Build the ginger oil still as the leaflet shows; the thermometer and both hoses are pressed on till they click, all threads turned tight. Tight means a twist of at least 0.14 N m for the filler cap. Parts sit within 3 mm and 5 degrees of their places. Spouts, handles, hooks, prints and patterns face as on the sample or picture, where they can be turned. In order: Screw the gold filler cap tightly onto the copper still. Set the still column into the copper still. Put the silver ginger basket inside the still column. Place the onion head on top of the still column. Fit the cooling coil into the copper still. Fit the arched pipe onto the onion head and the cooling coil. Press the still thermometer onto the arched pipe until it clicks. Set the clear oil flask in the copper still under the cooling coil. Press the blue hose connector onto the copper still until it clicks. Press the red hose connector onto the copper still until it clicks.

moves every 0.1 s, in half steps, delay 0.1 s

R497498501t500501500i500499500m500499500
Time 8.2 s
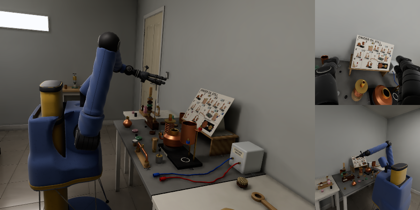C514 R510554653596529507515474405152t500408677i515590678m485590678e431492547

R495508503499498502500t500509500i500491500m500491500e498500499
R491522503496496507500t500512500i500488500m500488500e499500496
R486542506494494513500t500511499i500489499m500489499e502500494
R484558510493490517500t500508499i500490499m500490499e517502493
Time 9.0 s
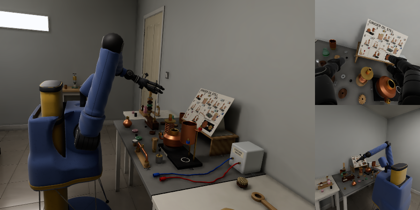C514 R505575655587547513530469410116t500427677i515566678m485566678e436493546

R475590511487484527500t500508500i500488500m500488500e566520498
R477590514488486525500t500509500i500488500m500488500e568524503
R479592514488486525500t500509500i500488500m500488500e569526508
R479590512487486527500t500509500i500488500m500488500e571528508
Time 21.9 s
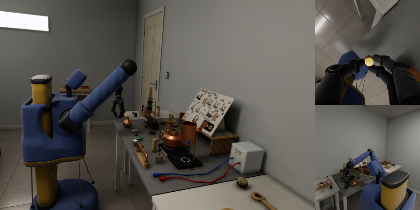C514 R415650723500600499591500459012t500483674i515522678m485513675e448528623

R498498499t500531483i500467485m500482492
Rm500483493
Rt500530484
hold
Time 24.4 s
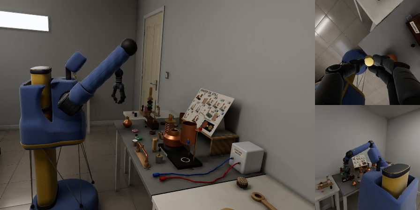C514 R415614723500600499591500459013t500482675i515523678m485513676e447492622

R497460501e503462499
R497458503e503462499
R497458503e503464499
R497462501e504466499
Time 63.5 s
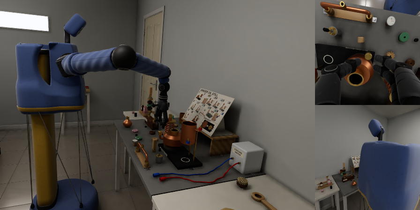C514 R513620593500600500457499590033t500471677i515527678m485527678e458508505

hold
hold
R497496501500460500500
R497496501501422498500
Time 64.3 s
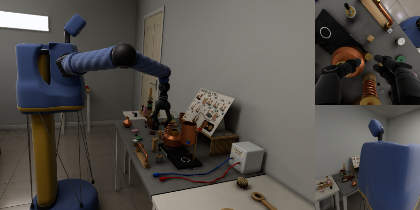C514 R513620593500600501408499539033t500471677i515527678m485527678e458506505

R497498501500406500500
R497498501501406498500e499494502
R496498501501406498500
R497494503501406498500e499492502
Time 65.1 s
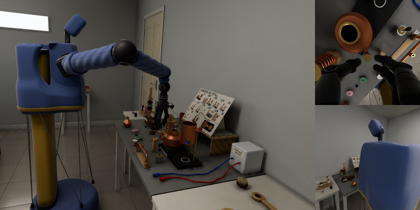C514 R513620593499600500447500415033t500471677i515527678m485527678e458502506

R496496501501406498500e499494502
R497496501500430500500
R497496501500468500500
hold
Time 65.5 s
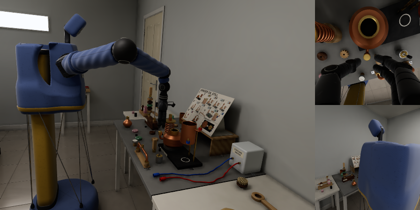C514 R513620593499600500502500400033t500471677i515527678m485527678e458500507

hold
R499496504t500499500i500501500m500501500
R501488517501498496500t500491500i500509500m500510500
R506478533502496494500t500483500i500517500m500518500
R513468552503494490500t500479500i500521500m500521500
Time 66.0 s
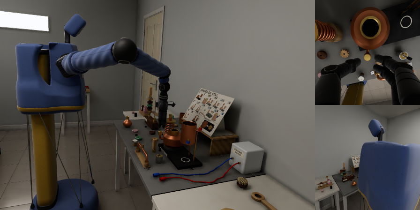C514 R514620594500600501503501400038t500469677i515530678m485529678e458500507

R518460569504490489500
R523452581506488487500e521474538
R525450588507488485500
R524452591507488485500
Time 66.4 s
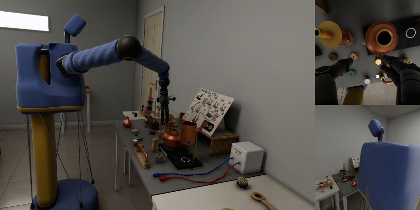C514 R518612608508600504510503401078t500449677i515549678m485549678e462495514

R525456594507486485500
R526464596507486483500
R528470599508486482500e525486548
R528480597507486483500e527492548
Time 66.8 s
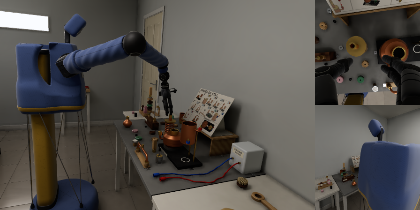C514 R525603628518598510521506402079t500448677i515550678m485550678e468490525

R529484599509486484500e528498551
R529492601510486482500e528504551
R527496601508484482500e528508551
R528500599508484482500e528514551
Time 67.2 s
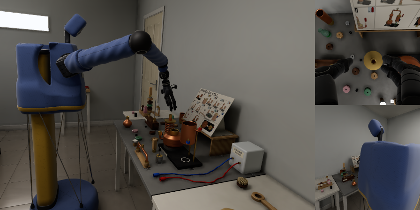C514 R532600650528594517532508405079t500448677i515550678m485550678e475487538

R529498599510486482500e527514553
R529498599510486482500
R529498599510486482500
R529502599508486482500
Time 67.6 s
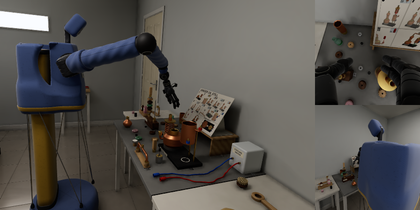C514 R538600669536590525542508409079t500448677i515550678m485550678e481489551

R529506599508486482500
R529512599510486482500e522526555
R529522595510486482500
R527534593507486483500
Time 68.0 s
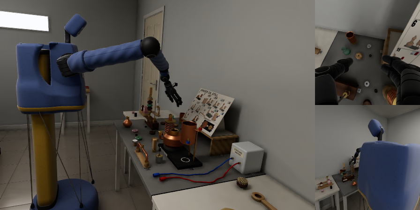C514 R546602694544583535553507416079t500448677i515550678m485550678e486492565

R527546588507486483500
R526556584509488484500
R523564579509488484500
R525568575507488485500
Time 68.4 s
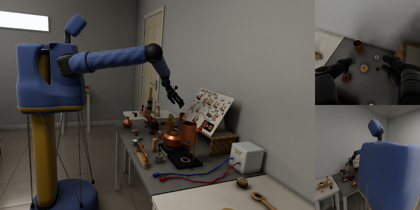C514 R553612713549576543562504422079t500448677i515550678m485550678e491502578

R523566572507490485500
R521562567506490487500e510558554
R518552556506492489500
R513538540505494491500
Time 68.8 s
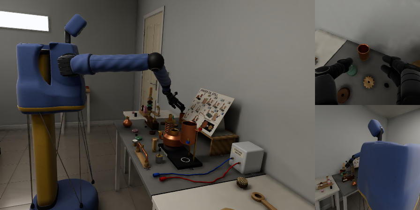C514 R558626730552570550569501427079t500448677i515550678m485550678e494514591

R507526525504496493500
R503514511
R501504504
hold
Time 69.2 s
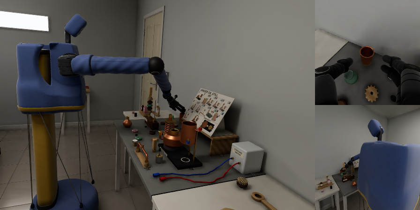C514 R561632736553566553571500430079t500448677i515550678m485550678e495520596

hold
hold
R505510512
R512524523
R519536531
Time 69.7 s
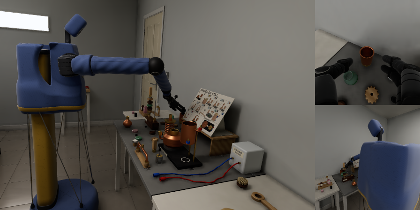C514 R561633737553566554571500430079t500448677i515550678m485550678e495521597

R527542534
R526538536
R526532531501500498500
R520524523
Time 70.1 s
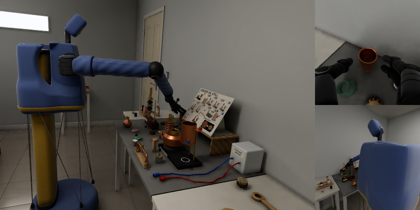C514 R567642744553566553571500430079t500448677i515550678m485550678e495529607

R514518517
R505508510
hold
hold
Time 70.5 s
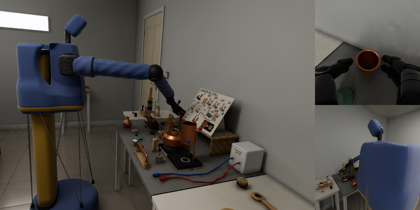C514 R571647748553566554571500430079t500448677i515550678m485550678e494533612

R497496501t500504500i500496500m500496500
Rt500512500i500488500m500488500
Rt500512500i500488500m500488500
Rt500512500i500488500m500488500
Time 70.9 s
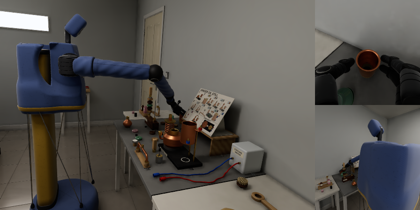C514 R571647748553565554571500430065t500455677i515543678m485543678e494533612

Rt500503499i500497499m500498499
Rt500511497i500492498m500492498
Rt500521494i500485496m500484496
Rt500528491i500480495m500478495
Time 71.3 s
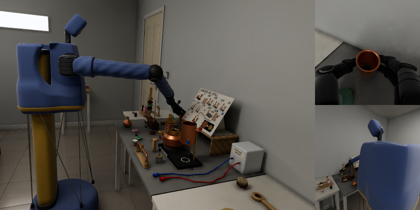C514 R571647748553565554571500430051t500463676i515536677m485538677e494533612

R497494501m500478495
R497480501t500528491i500478494m500475494
R497462501
R498448499
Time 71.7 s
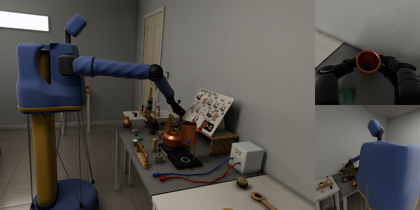C514 R571645748553565554571500430049t500464676i515534677m485537677e494532612

R498448499m500476494
R496466501
hold
R497498501
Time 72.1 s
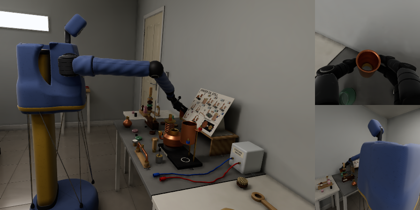C514 R571636748553565554571500430049t500464676i515534677m485537678e494527610

hold
hold
hold
R492484491
R485470481500504500500
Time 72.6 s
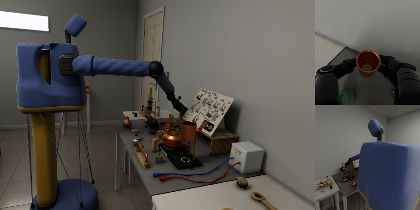C514 R571637748553565554571500430049t500464676i515534677m485537678e494527610

R477452466500506500500
R470442457497508501500
R468430450497510501500
R464424447499510502500
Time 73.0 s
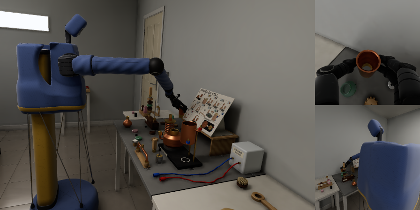C514 R567628741555566551568500427049t500464676i515534677m485537678e495520602

R464422442499510502500
R462422442497512501500e490444451
R462422442497512501500e489442457
R461422444497512501500
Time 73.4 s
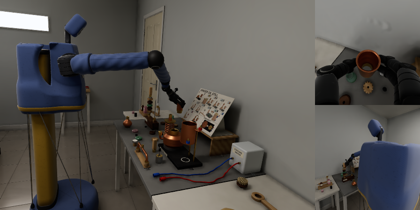C514 R559613728559566547562500422049t500464676i515534677m485537678e493508590

R462422442497512501500
R463424444497510501500
R468432450497510501500
R471442457497510501500
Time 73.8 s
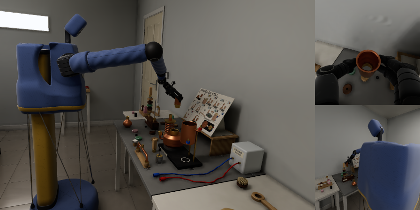C514 R553599717562567542556500417049t500464676i515534677m485537678e490496579

R476454469
R483466480497504501500
R491482489
hold
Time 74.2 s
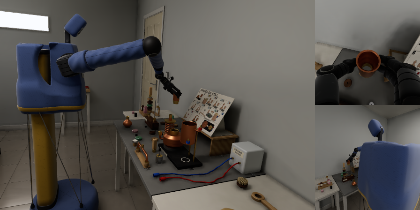C514 R547587708563567538552499414049t500464676i515534677m485537678e487490573

hold
hold
hold
B499497500
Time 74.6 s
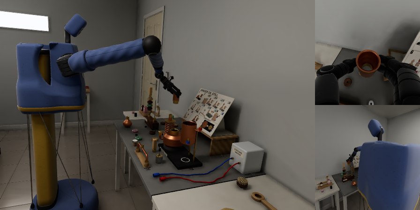C514 R547587708563568537551499414049t500464676i515534677m485537678e487489573

B498491500
B496485500
B494479500
B493473500
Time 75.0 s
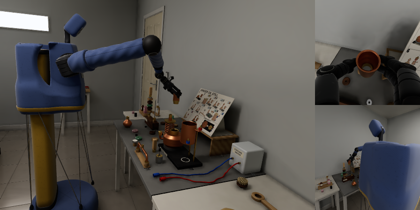C514 R547587704563568537551499414049t500464676i515534677m485537678e487489569

B492468500
B491463500
B489458500
B488455500
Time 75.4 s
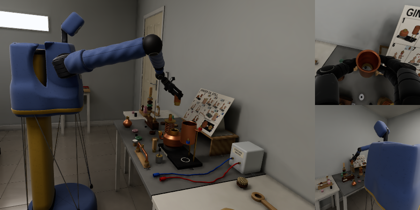C514 R549587690563568537551499414049t500464676i515534677m485537678e488489555

B487452500
B487449500
B487447500
B486445500
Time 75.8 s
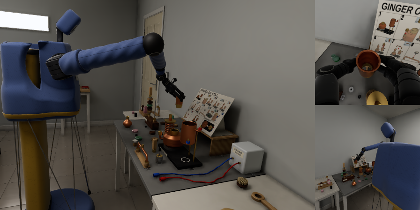C514 R551587666563568537551499414049t500464676i515534677m485537678e490489534

B486445500
B486446500
B486447500
B486449500
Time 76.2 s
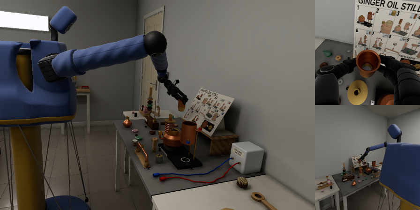C514 R553587642563568537551499414049t500464676i515534677m485537678e493489510

B487452500
B488455500
B489459500
B491463500
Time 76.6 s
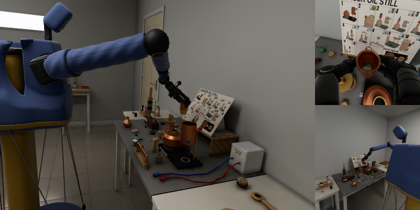C514 R555587621563568537551499414049t500464676i515534677m485537678e494489489

B492468500
B493473500
B495479500
B496485500
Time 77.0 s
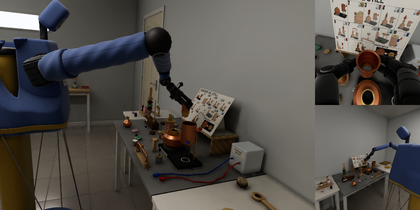C514 R556587607563568537551499414049t500464676i515534677m485537678e496489475

B498491500
hold
hold
R497496501500502500500
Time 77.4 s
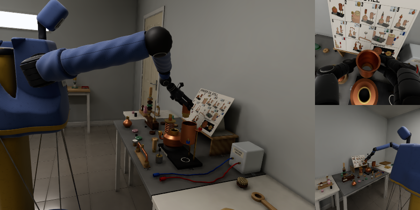C514 R556587604563568537551499414049t500464676i515534677m485537678e496489470

R496496499
hold
hold
R497496501
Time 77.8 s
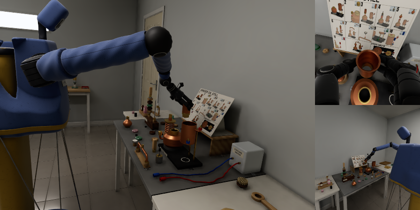C514 R556587604564568537551499414049t500464676i515534677m485537678e496489470

hold
hold
hold
R485504493
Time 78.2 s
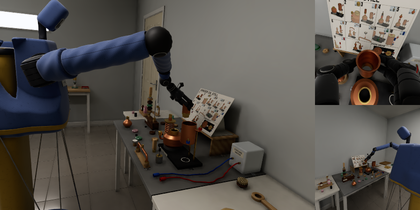C514 R556587604564568537551499414049t500464676i515534677m485537678e496489470

R471512485
R457522478
R446528472
R439536468
